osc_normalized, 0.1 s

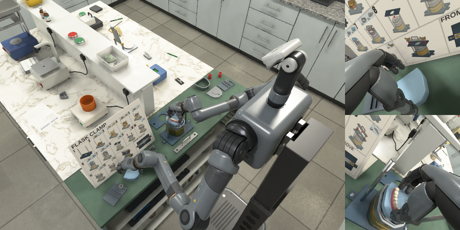R 500 60 1041, 0 -1 -100, 100 3 0, 48, tips 18 14 124, 26 79 125, 6 79 125, -15 78 121. L 462 414 952, 0 0 -100, -88 -48 -1, 81, tips 16 3 124, 28 -95 125, 6 -95 125, -17 -95 121. Base. Camera -144 700 2180, 46 -44 -78, -69 -72 0

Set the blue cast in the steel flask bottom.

[-0.003, -0.004, -0.017, 0.000, 0.000, 0.000, 0.31, 0.000, 0.000, 0.000, 0.000, 0.000, 0.000, 0.000, 0.000, 0.000, 0.000, 0.000, 0.000, 0.000, 0.000, 0.000, 0.000, 0.000, 0.000, -0.69, 0.000, 0.000, 0.000, 0.000, 0.000, 0.000, 0.000, 0.000, 0.000, 0.000, 0.000, 0.000, 0.000, 0.000, 0.000]
